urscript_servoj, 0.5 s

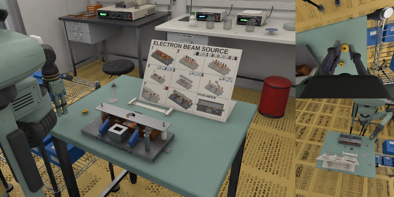R joints -113 103 67 142 64 93 -19, 440 169 60, 0 0 -100, 22 97 0, 24. Torso joints 618. Base. Camera -97 -651 595, 72 49 -49, 54 -84 -5
servoj([-1.9730, 1.8021, 1.1758, 2.4783, 1.1222, 1.6217, -0.3370])
rq_move(204)
set_torso([0.618])
set_base([0.000, 0.000, 0.0000])

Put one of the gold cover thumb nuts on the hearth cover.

servoj([-1.7277, 1.9357, 1.0902, 2.4135, 0.9743, 1.5888, -1.4067])
rq_move(213)
